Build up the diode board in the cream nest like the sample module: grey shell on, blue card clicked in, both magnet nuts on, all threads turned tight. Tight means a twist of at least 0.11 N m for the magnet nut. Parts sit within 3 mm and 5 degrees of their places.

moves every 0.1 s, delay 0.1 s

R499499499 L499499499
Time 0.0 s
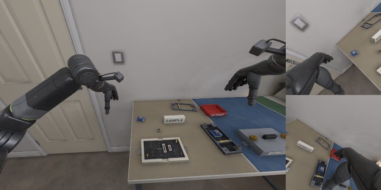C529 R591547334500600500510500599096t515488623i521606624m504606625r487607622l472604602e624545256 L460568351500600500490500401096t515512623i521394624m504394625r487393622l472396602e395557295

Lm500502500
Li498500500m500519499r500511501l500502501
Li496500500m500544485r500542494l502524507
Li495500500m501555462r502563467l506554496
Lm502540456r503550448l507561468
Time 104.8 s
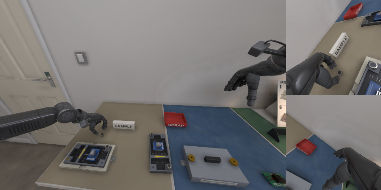C529 R591548334500600500510500599096t515488623i521606624m504606625r487607622l472604602e624545256 L435613351500600500443500418030t516476624i524431625m506431625r490460566l479461559e374547271

hold
L501504499
L503509499
L503514498
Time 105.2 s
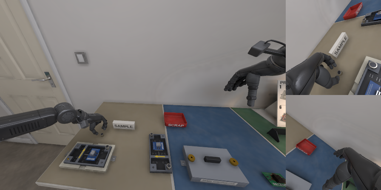C529 R591548334500600500510500599096t515488623i521606624m504606625r487607622l472604602e624545256 L435614351500600500443500418030t516476624i524431625m506431625r490460566l479461559e374548271

L502515499
L501514499
L500510499
L500506499
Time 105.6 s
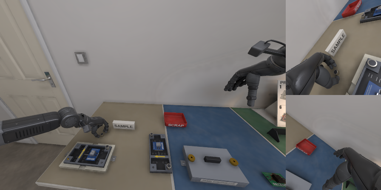C529 R591548334500600500510500599096t515488623i521606624m504606625r487607622l472604602e624545256 L436620351500600500443500418030t516476624i524431625m506431625r490460566l479461559e374549273

hold
hold
L500498499
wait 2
Lt499498500i500502500m500502500
Lt499496500i500504500m500505500
hold
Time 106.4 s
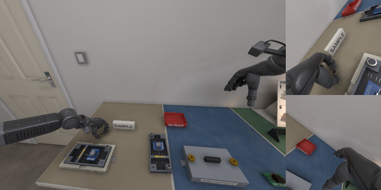C529 R591548334500600500510500599096t515488623i521606624m504606625r487607622l472604602e624545256 L436621351500600500443500418029t515476624i524431625m506431625r490460566l479461559e375550273

L500499499500499500500t500497500i500504500m500505500
Lt500497500i500504500m500505500
L500499499500500500500t500497500i500504500m500505500
Lt500497500i500504500m500505500
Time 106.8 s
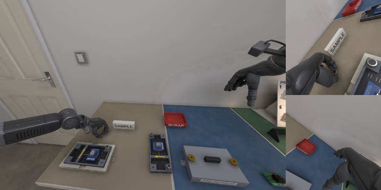C529 R591548334500600500510500599096t515488623i521606624m504606625r487607622l472604602e624545256 L436621351500600500444500417019t515471624i524437625m506438625r490460566l479461559e375550273

Lt500497500i500504500m500505500
Lt500496500i500504500m500505500
Lt500501500i500505500m500499500
Lt500498500i500501500m500501499
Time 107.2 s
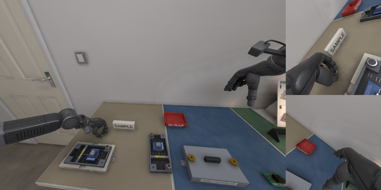C529 R591548334500600500510500599096t515488623i521606624m504606625r487607622l472604602e624545256 L436621351500600500444500417012t515469624i524441625m506443626r490460566l479461559e375550273

Lt501493498i499502499m500504498r500500499l500500499
Lt501489497m500505498r500500497l500500497
Lt501492498
Lt501492498i499504499r500500497l501500497
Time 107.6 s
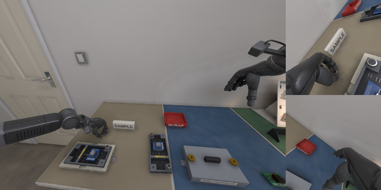C529 R591548334500600500510500599096t515488623i521606624m504606625r487607622l472604602e624545256 L436621351500600500443500417011t515468624i524441625m506443625r490460565l479461558e375550273

L500494499r500500497l501499498
L500486499t500492498i499504498l501499498
L499471498500498500500r500500497l500500498
Re501500500 L498454495500493500500e496485490
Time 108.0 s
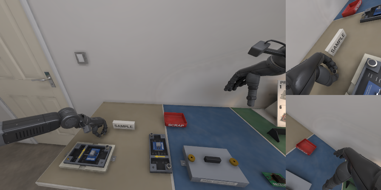C529 R591548334500600500510500599096t515488623i521606624m504606625r487607622l472604602e624545256 L436619351500600500443500418011t516468624i523442625m506443625r490460561l479460555e374550273

L495452490500483500500r500499497l500500498e493488485
L490463483500471500500e491496483
L486482479499462500500t500490497i499505499m500505498l500499498
L484492478500458500500t500489497m500506498r500499498
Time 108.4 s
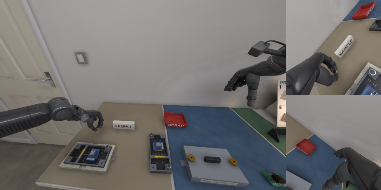C529 R591548334500600500510500599096t515488623i521606624m504606625r487607622l472604602e624545256 L434603347500600500463500407011t515468624i523442625m506443625r490459558l479460553e371546267

L485498478500457500500t500488496l500499499
L486500478500457500500i499506498r499499499l500499499
L486501478500458500500m499506497r499498499e506492508
L485502477499457501500t500489497e508489512
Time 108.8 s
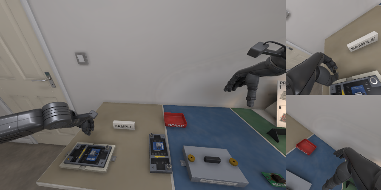C529 R591548334500600500510500599096t515488623i521606624m504606625r487607622l472604602e624545256 L428601339501600500521500402010t515468624i523442625m507443626r490458556l478459551e370547265

L485502477499458501500e510491515
L485502477499457500500e510492515
L485502477499457500500e511491515
L485503476499458500500e512491514
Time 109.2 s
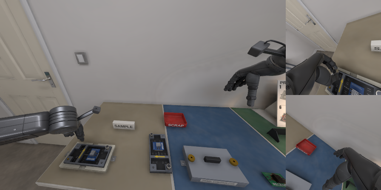C529 R591548334500600500510500599096t515488623i521606624m504606625r487607622l472604602e624545256 L422602330501600501572500431010t515468624i523442625m506444625r490457556l478458551e373543269

L486502477499458501500e509493512
L485502477498457500500e508496510
L486505477498458500500
L486511477499460500500
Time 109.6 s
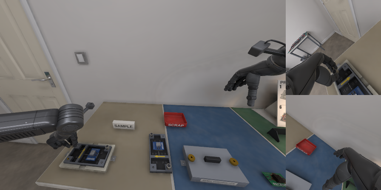C529 R591548334500600500510500599096t515488623i521606624m504606625r487607622l472604602e624545256 L415602321500600501598500483010t515468624i523442625m506444625r490457556l478458551e376540273

L489517482499469500500
L493520490499483500500
L498516496499493500500
L500508499
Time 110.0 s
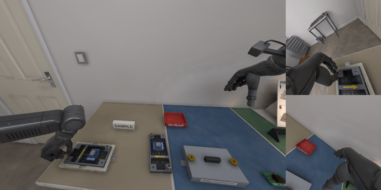C529 R591548334500600500510500599096t515488623i521606624m504606625r487607622l472604602e624545256 L411609314500600500597500526010t515468624i523442625m506444625r490457556l478458551e376544274

hold
hold
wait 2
L499501499
L499503499501500500500
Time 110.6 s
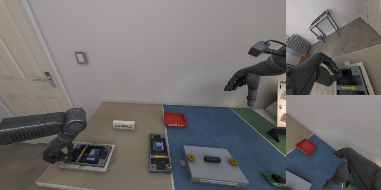C529 R591548334500600500510500599096t515488623i521606624m504606625r487607622l472604602e624545256 L411611314500600500596500527010t515468624i523442625m506444625r490457556l478458551e377545275

L499504499
L499503499
L500504499
L500504499
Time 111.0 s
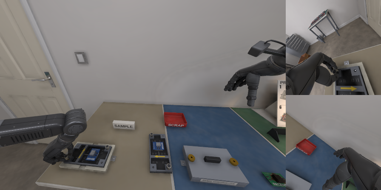C529 R591548334500600500510500599096t515488623i521606624m504606625r487607622l472604602e624545256 L411613314500600500596500527010t515468624i523442625m506444625r490457556l478458551e376545275

L500504499
L500502499t499491497i499505498m500504498
L500501499t499492498i500504499m500503499
L500499499t499490497i499505498
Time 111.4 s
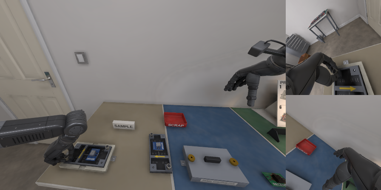C529 R591548334500600500510500599096t515488623i521606624m504606625r487607622l472604602e624545256 L411614314500600500596500527009t515467624i523442625m506444625r490457556l478458551e377546275

hold
Lm500504498
hold
hold
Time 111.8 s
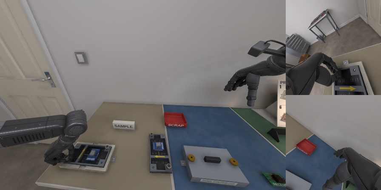C529 R591548334500600500510500599096t515488623i521606624m504606625r487607622l472604602e624545256 L411614314500600500596500527009t515467624i524442625m506444625r490457556l478458551e377546275

hold
Lt499492498m500503499
L500499498500503500500t500490497m500504498
L500499497500514500500
L499499497500527500500t500489497i499506498
L498499498500541500500t499488496i499507498m500505498
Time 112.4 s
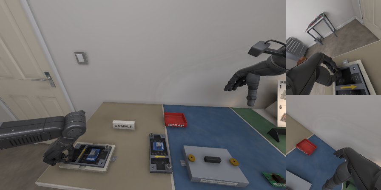C529 R591548334500600500510500599096t515488623i521606624m504606625r487607622l472604602e624545256 L411614314500600500599500515009t515467624i524441625m506444625r490457556l478458551e376546274

L498500498500551500500t499486496i499508498m500506498e480509464
L499500499500555500500t500485495i498508497
L500500499500557500500
L500500500501557500500m500506497
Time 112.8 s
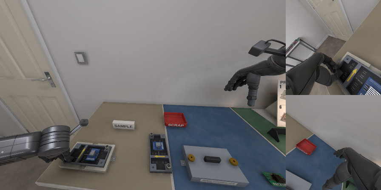C529 R591548334500600500510500599096t515488623i521606624m504606625r487607622l472604602e624545256 L410614314501600499586499449008t515467624i524442625m506444625r490457556l478458551e368550261

L500499500501556500500
L501499499501554500500
L501499499501552500500e496522448
L501499499501550500500
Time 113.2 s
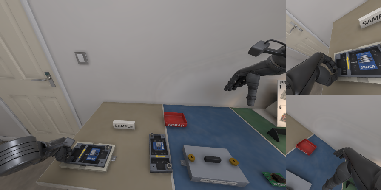C529 R591547334500600500510500599096t515488623i521606624m504606625r487607622l472604602e624545257 L411614314500600499527499404008t515466623i524441625m506444625r490457556l478458551e361563237

L501499498501548500500
L501500498501546500500
L501500498501546499500t499487496i498510497
L500500497501546499500
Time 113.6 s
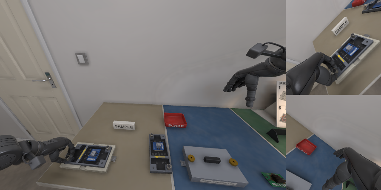C529 R591548335500600500510500599096t515488623i521606624m504606625r487607622l472604602e624545257 L411615315499600499462499407008t515465623i524441625m506443625r490457556l478458551e361567226

L500500497500547499500e499496515
L500500498500548500500
L500500498500552500500t501489496i498511496m500509496
L500500499500554500500
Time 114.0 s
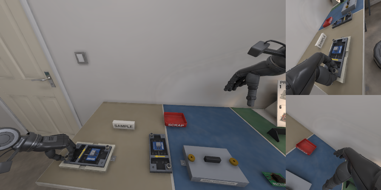C529 R591548334500600500510500599096t515488623i521606624m504606625r487607622l472604602e624545256 L410614314500600500414500449008t513465623i524441626m506442626r490457556l478458551e361564231

L500500498499557500500
L500500498499557500500e510480554
L500500498499556500500
L500499498500557501500t503487496i498508497m499509496
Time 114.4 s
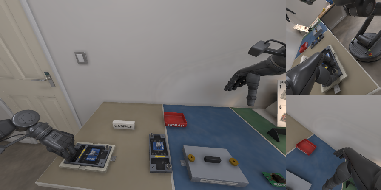C529 R591548334500600500510500599096t515488623i521606624m504606625r487607622l472604602e624545256 L411614315500600501403500524008t513466623i524442625m507443625r490457556l478458551e363558249

L500500497500557501500e520485546
L500499498499556501500
L500499498499556501500
L500499498500556500500t504485496m500507497e519492530
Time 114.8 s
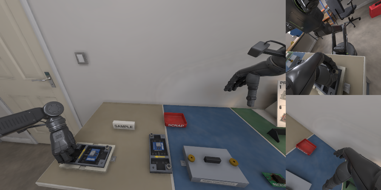C529 R591548334500600500510500599096t515488623i521606624m504606625r487607622l472604602e624545256 L411615314500600500448500586008t513467624i523443625m506444625r490457556l478458551e371552267

L500499498500556500500
L500499498500555501500
L500499498500548501500e510494512
L499499498500538500500
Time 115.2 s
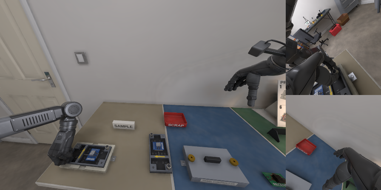C529 R591548334500600500510500599096t515488623i521606624m504606625r487607622l472604602e624545256 L411614314500600500523500597008t515468624i523443625m506445625r490457556l478458551e377549277

L499499499500524500500
hold
Lt501484495m500504498
hold
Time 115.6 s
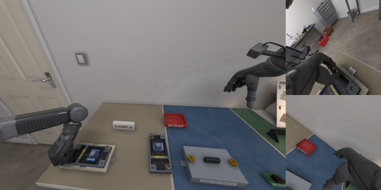C529 R591548334500600500510500599096t515488623i521606624m504606625r487607622l472604602e624545256 L411615314500600500550500587009t516468624i523442625m506446625r490457556l478458551e379549279

hold
Lt500491498i499504499m500502499
Lt500499500i500501500m500501500
Lt500501500i500499500m500499500
L500500499500497500500t501501500i500498500m500499500
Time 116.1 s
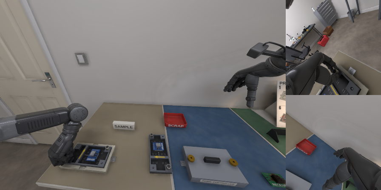C529 R591548334500600500510500599096t515488623i521606624m504606625r487607622l472604602e624545256 L411615314500600500549500587010t515469625i524442625m506445625r490457556l478458551e379549279

L500500499500486500500t501502500i500498500m500498500
L500500499500472500500t500502500i500497500m500497500
L499499499501458500500t500503500m500496500
L500499499501450500500t500501500i500498500m500494500r500501502l500501501e490505488
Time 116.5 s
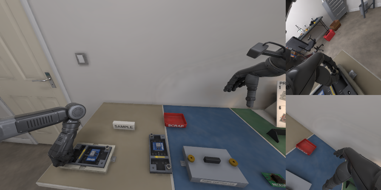C529 R591548334500600500510500599096t515488623i521606624m504606625r487607622l472604602e624545256 L411615314500600500526500597016t516471625i524439625m506442625r490457556l478458551e378550279

L500499499500445499500t500499500i500498500m500495500r501504503l501503503
L500499499500444499500i500498500r500501505l500501504e484506477
L499498500500444499500m500498500r500501504l500501503
L500498499501444500500r500499505l500499504
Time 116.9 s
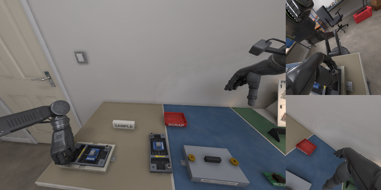C529 R591547334500600500510500599096t515488623i521606624m504606625r487607622l472604602e624544256 L411614314500600500451500587020t516471625i524437625m506437625r490459560l478460554e373551271

L500499499500444500500l501501504
L500499498500445500500r500499503l501501504
L500499499500445500500r500500502
L500499499501444500500
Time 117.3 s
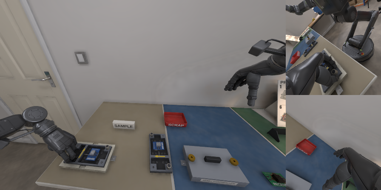C529 R591547334500600500510500599096t515488623i521606624m504606625r487607622l472604602e624544256 L411614314499600500404500528020t516471625i524436625m506436625r490459564l479461559e365556255

L500499499501444499500r500501501
L501499498501445499500r500501501
Re499500500 L501498499500448500500e498517459
L501498499500450500500
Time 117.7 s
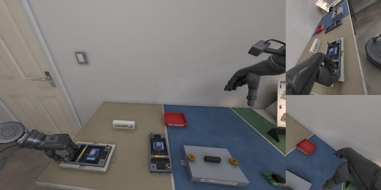C529 R591547334500600500510500599096t515488623i521606624m504606625r487607622l472604602e624544256 L411615314500600500412500453020t516471625i524436625m506436625r490460566l479461559e361562236

L501499500500452499500
L501498499500453499500
L501499499500454500500
L500499499500455500500
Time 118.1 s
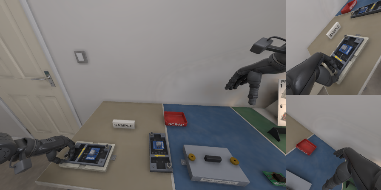C529 R591546334500600500510500599096t515488623i521606624m504606625r487607622l472604602e624544256 L411613313500600499460500408020t516471625i524436625m506436625r490460566l479461559e361565225

L500499501500455500500
L500499501500452500500
L500499501500450500500
L500499500500447500500e506483557
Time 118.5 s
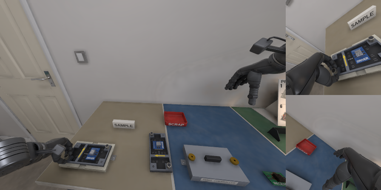C529 R591546334500600500510500599096t515488623i521606624m504606625r487607622l472604602e624544256 L411614313501600500523499403020t516471625i524436625m506436625r490460566l479461559e361563230

L500499500500445501500
L500499500500443501500e518474570
L500501500499444501500
L499498501499443501500e525480556
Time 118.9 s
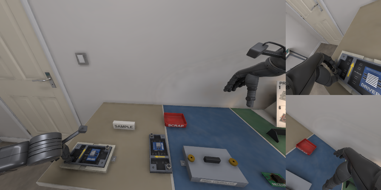C529 R591548335500600500510500599096t515488623i521606624m504606625r487607622l472604602e624544256 L411615314501600501583500445020t516471625i524436625m506436625r490460566l479461559e365558255

L500499499499444500500
L500498499499452500500e518492531
L500499498499462500500e514490521
L500499498499477500500
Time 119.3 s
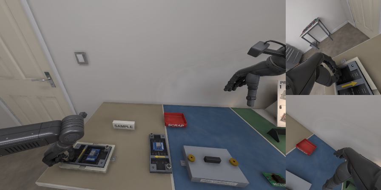C529 R591548334500600500510500599096t515488623i521606624m504606625r487607622l472604602e624544256 L411615314500600501599500513020t516471625i524436625m506436625r490460566l479461559e374552272

hold
hold
L500499500500500500500
hold
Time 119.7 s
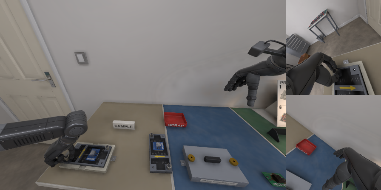C529 R591548334500600500510500599096t515488623i521606624m504606625r487607622l472604602e624544256 L411615314500600500596500527020t516471625i524436625m506436625r490460566l479461559e376550275

hold
hold
L498498499t499496499i500502500m500502500
L497497500t499494499i500504500m500504500
L498497500t500494500i500504500m500504500
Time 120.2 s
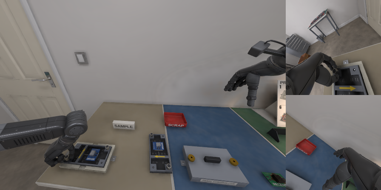C529 R591548334500600500510500599096t515488623i521606624m504606625r487607622l472604602e624544256 L411614314500600500596500527017t515469624i524437625m506437625r490460566l479461559e376550275

Lt501500500i500505500m500505500
Lt501500500i500505500m500505500
L499499499500502500500i500505500m500505500
L499499499500514500500t500497500i500501500m501500500
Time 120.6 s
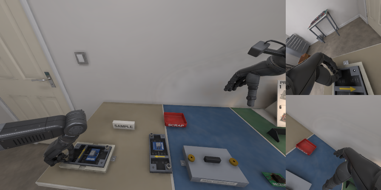C529 R591548334500600500510500599096t515488623i521606624m504606625r487607622l472604602e624544256 L410614314500600500596500527013t515470625i524442626m506442625r490460566l479461559e376550275

L500499499500528500500t501490498i499502499m500501499r500500499e491498487
L500499499500542500500t501483495i499505498m500504497r500500497l500500498
L500499499500550500500t501480493i498508497m499507496l501500497
L499499498500555500500r500500497
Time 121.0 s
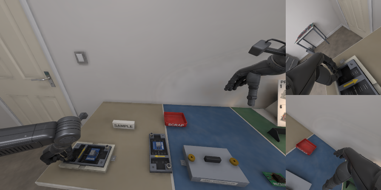C529 R591547334500600500510500599096t515488623i521606624m504606625r487607622l472604602e624544256 L410614314500600500599500484010t516468625i524442626m506443625r490460564l479461558e372549269

L499499498501555500500i498510497m500508497r500500497l501499497
L499499498501556500500i498510496r500500497
L499498499501556500500t499483494i498511496r500500497l500500498
L499499499500554500500r500500497l500500498
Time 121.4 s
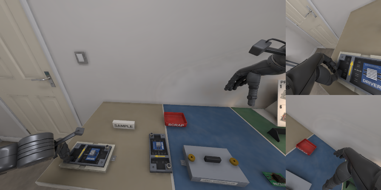C529 R591547334500600500510500599096t515488623i521606624m504606625r487607622l472604602e624544256 L410614314500600499559499420009t517467624i524442626m506443625r490460561l479460555e363557249

L500499499501552500500
L499499498501550500500r500499498l500499498
L499498498501547500500
L499499499500545500500
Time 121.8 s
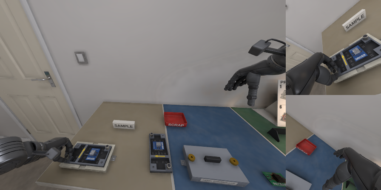C529 R591547334500600500510500599096t515488623i521606624m504606625r487607622l472604602e624544256 L410614314499600500492500400009t517466624i524441626m506443625r491459558l479460552e361565228

L499499499500544499500t498484495r499499499l500499499
L499498498500545499500
L499499498500546499500
L499499499500548500500m499509496r500499499l500499499
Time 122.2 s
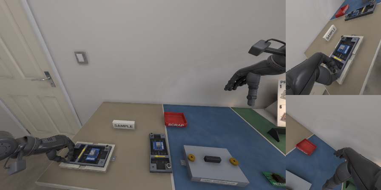C529 R591547334500600500510500599096t515488623i521606624m504606625r487607622l472604602e624544256 L410614314499600500436500424009t515466624i524441626m507442626r490458557l478459551e361565226

L499499499500552500500
L499499499499554500500
L499498499499556500500e506483549
L499498499499556500500
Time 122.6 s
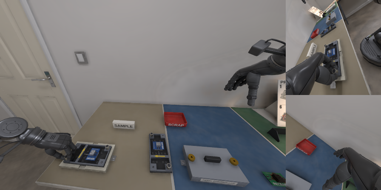C529 R591547334500600500510500599096t515488623i521606624m504606625r487607622l472604602e624544256 L410614314499600500401499486008t515466624i524442626m506442625r490458556l478458551e361561239

L499498498499556500500e514482552
L499499498499556500500
L499498499499557500500
L500498499499556500500e521488542
